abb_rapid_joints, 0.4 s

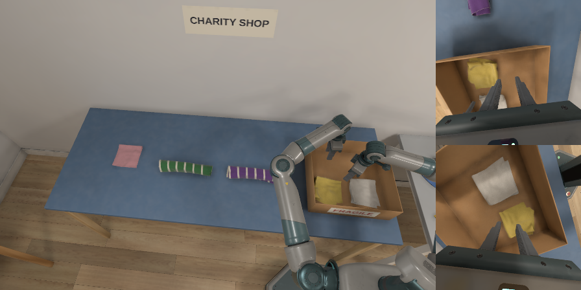R joints 103 20 -86 98 102 -95 24, 582 -24 993, 3 4 -100, -82 58 -1, 42. L joints 102 19 -85 74 102 -96 -34, 692 66 1005, -1 -12 -99, 100 0 -1, 39. Torso joints 593. Base. Camera -80 550 2245, 53 7 -85, 11 -99 -2
T_ROB_R: MoveAbsJ [103.3,19.9,-85.6,97.6,101.8,-94.6,24.2], vmax, fine, tool0;
T_ROB_R: g_MoveTo 42.0;
T_ROB_L: MoveAbsJ [101.7,19.2,-85.4,73.7,102.4,-95.8,-33.5], vmax, fine, tool0;
T_ROB_L: g_MoveTo 39.2;
Set_torso [592.8];
Set_base [0.0,0.0,0.0];

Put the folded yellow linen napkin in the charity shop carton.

T_ROB_R: MoveAbsJ [103.2,19.2,-88.8,105.5,102.5,-91.3,48.6], vmax, fine, tool0;
T_ROB_L: MoveAbsJ [101.8,19.2,-85.3,73.6,102.4,-95.8,-33.5], vmax, fine, tool0;
Set_torso [592.0];
Set_base [0.0,-0.3,0.0];
